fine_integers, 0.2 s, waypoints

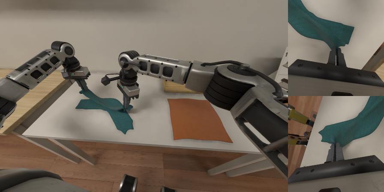R 394 172 103, -16 14 -98, 67 74 0, 4. L 460 452 101, 0 0 -100, -23 97 0, 5. Base. Camera 120 19 449, 70 17 -69, 23 -97 0
39443,17195,10303,-10548,-27479,-1108,369,46020,45237,10084,-3682,31150,47,479,0,0,0

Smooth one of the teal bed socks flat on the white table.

37650,17384,6904,-10548,-27479,-1109,617,44428,45887,6684,-3678,31177,15,665,8,0,-1
